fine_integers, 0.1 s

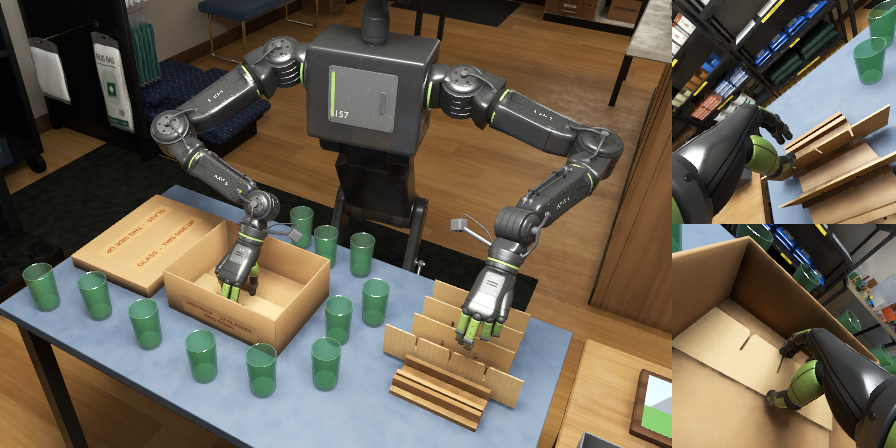R 487 -147 26, 2 -2 -100, 98 -18 2, 62, tips 15 9 124, 24 84 125, 7 86 126, -10 42 58, -22 41 53. L 535 355 154, 6 -2 -100, -98 19 -6, 20, tips 15 -29 124, 24 -64 125, 7 -64 125, -10 -40 66, -22 -39 59. Base. Camera 1361 344 981, -77 -24 -60, -33 95 3
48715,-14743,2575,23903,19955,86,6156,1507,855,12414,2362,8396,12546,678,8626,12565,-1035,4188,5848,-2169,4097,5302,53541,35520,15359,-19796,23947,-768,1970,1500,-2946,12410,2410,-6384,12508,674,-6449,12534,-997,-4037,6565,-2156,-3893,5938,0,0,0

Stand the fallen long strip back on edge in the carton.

48769,-14694,3014,23893,19949,89,4661,1541,1321,12415,2356,8295,12546,670,8230,12523,-1058,4210,5835,-2119,4095,5285,53546,35508,15350,-19789,23943,-756,1969,1497,-2958,12410,2408,-6391,12507,672,-6455,12531,-999,-4042,6583,-2131,-3894,5939,4,7,-1
